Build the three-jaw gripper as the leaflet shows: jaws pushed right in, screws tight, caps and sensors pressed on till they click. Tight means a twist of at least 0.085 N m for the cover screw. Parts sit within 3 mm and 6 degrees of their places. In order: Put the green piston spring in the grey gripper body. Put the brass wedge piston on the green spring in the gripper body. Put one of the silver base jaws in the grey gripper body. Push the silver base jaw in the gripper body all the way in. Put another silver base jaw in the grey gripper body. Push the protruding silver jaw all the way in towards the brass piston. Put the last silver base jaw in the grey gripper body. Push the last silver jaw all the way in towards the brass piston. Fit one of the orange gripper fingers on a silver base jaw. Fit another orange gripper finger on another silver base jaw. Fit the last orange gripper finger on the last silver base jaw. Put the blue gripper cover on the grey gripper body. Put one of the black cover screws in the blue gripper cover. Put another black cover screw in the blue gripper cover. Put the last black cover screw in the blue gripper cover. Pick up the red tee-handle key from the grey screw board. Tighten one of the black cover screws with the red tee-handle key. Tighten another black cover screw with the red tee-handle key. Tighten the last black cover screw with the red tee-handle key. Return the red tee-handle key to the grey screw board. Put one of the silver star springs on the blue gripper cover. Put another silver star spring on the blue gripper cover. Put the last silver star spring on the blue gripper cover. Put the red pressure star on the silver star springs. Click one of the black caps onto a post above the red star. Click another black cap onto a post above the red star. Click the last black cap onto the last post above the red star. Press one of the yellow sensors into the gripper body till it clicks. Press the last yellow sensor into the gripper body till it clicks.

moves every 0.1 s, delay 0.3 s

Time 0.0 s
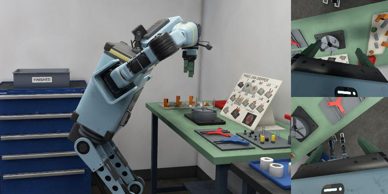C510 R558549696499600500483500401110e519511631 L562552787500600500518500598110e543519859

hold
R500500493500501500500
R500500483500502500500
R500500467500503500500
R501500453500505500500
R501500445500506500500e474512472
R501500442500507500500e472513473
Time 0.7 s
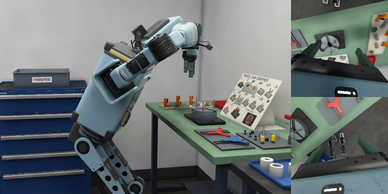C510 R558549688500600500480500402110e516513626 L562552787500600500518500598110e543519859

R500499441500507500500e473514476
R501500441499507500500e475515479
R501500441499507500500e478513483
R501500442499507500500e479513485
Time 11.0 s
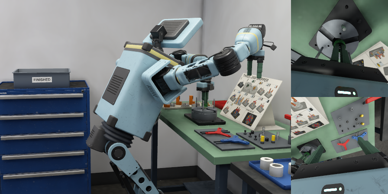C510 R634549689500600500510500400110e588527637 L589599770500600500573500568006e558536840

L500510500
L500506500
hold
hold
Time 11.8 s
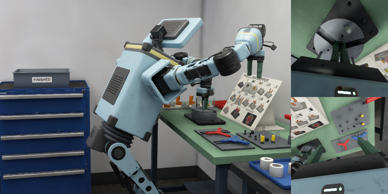C510 R634549689500600500510500400110e588527637 L589607769499600500574500568006e559539839

L500511500
L500506500
hold
hold
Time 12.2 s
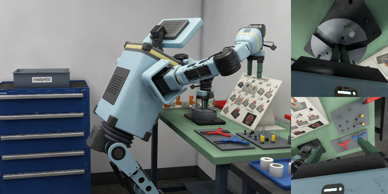C510 R634549689500600500510500400110e588527637 L589612769499600500574500568006e560542839

L500500500500500500495
hold
hold
hold
hold
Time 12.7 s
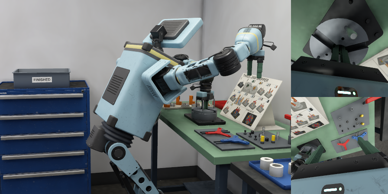C510 R634549689500600500510500400110e588527637 L589612769499600500574500568003e560542839

hold
L500498500
L500488500
L500475500
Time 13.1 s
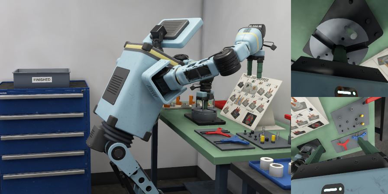C510 R634549689500600500510500400110e588527637 L589612769499600500574500568000e560542839

L500460500e495476501
L500449502
L502450510500497500500
L504460522500493500532
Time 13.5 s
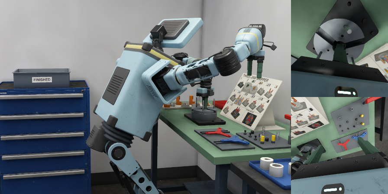C510 R634549689500600500510500400110e588527637 L589602769499600500574500568000e559536839

L508475538500487500500
L511489552500483500500e479494532
L512497559500481500500
L513499560500480500500
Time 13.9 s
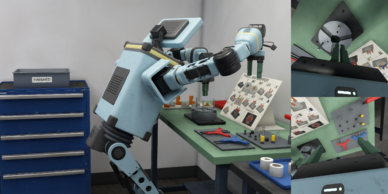C510 R634549689500600500510500400110e588527637 L590585776500600500569500573013e555529843

L513500560500479500500
L513501561501479500500e478504526
L512501561501480500500e479502522
L512500560500480500500e481503519
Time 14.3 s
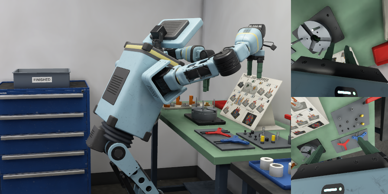C510 R634549689500600500510500400110e588527637 L596584804500600500541500591032e543530860

L512500559500480500500e483504516
L513500560501480500500e487504512
L513500560501480500500e490504509
L513500559500480500500e493503506
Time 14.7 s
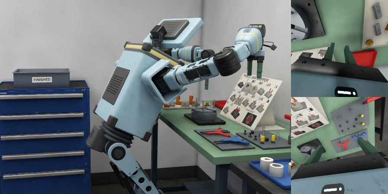C510 R634549689500600500510500400110e588527637 L601584827499600499515501599032e537531867

L512502558500480499500
L512505555501481499500
L509517545501485500500
L507529531500490500500
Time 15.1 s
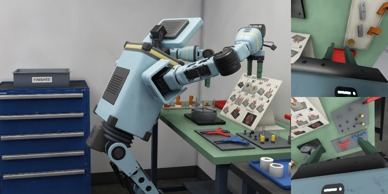C510 R634549689500600500510500400110e588527637 L608584856500600499481501598032e532533872

L504538515500495500500
L502539505
L500530500e500511502
L500518499501500499500e500503501
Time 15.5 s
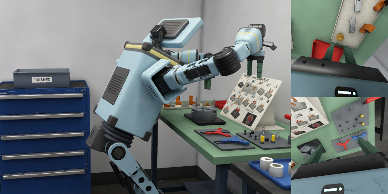C510 R634549689500600500510500400110e588527637 L611593870500600499465501594032e533538872

L500508499e500502501
L500504500
hold
hold
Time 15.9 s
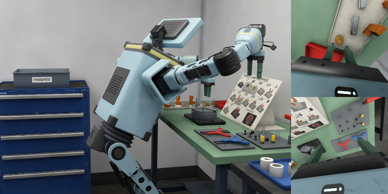C510 R634548689500600500510500400110e588527637 L611604871500600500465500594032e534543873

hold
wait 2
L501508500
L502516500
L502521500
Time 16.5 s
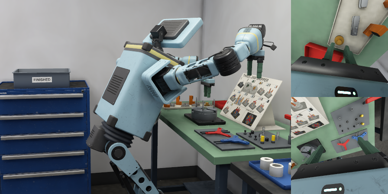C510 R634549689500600500510500400110e588527637 L611605871500600500465500594032e534543873

L501521501
L501518500
L500513500
hold
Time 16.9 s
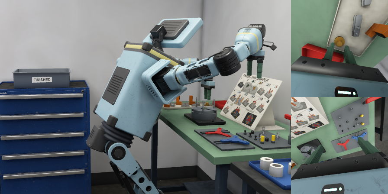C510 R634549689500600500510500400110e588527637 L611610871500600500465500594032e535546872

L500502500
hold
L500500500500500500480
hold
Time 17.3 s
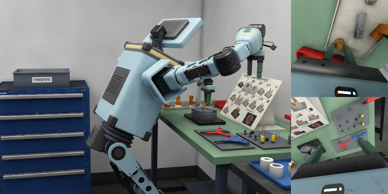C510 R634549689500600500510500400110e588527637 L612616871500600500465500594032e535549872

hold
hold
hold
L500500500500500500491
hold
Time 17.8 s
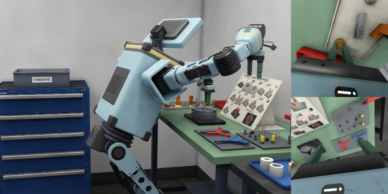C510 R634549689500600500510500400110e588527637 L612616871500600500465500594019e535549872

hold
L500487500
L500473500e499485500
L501455500e499475498
L500443499
L500437497500501500500
L498444492500502501500
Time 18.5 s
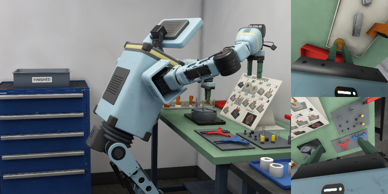C510 R634549689500600500510500400110e588527637 L612606871500600500465500594019e535544872

L495456478500507500500
L492471462500513500500e496482498
L489486449500517500500e496488499
L487495441500520501500e501493497
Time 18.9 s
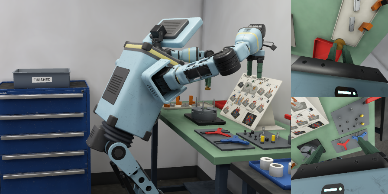C510 R634549689500600500510500400110e588527637 L611582866500600500470500595019e534534871

L486499438500521501500e505496495
L487499437499521500500e507493492
L487500437499521500500
L487500436500521500500
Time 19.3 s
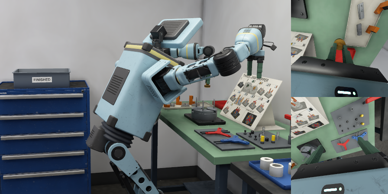C510 R634549689500600500509500400110e588527637 L605578842500600501498499600019e533529869

L487500437500521501500
L487500437499521501500e520493477
L486500437499521500500
L486499437500521500500
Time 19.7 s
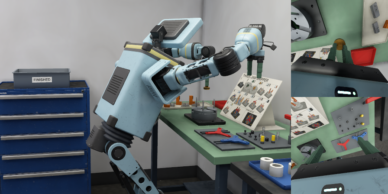C510 R634549689500600500510500400110e588527637 L600578818500600501525499597019e537528865

L487500438500521501500
L488501439500520500500e522497465
L489509447499517500500e519499467
L491517458499514500500
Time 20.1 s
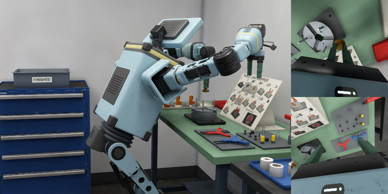C510 R634549689500600500510500400110e588527637 L594578791499600501554499584019e546525854

L494530475500509500500
L498536490500504500500
L500530498
L500519500
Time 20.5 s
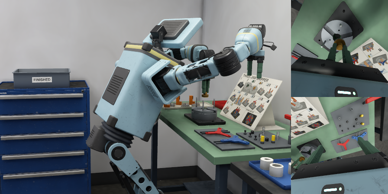C510 R634549689500600500510500400110e588527637 L589586769500600501573500568019e556528839

L499510500
L500504501
hold
hold
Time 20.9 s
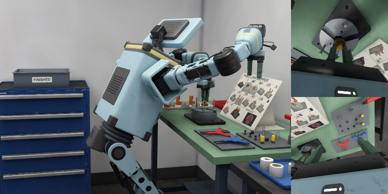C510 R634549689500600500510500400110e588527637 L589596769499600501574500567019e558533839

hold
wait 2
L499505500
L499511499499499500500
L499512499
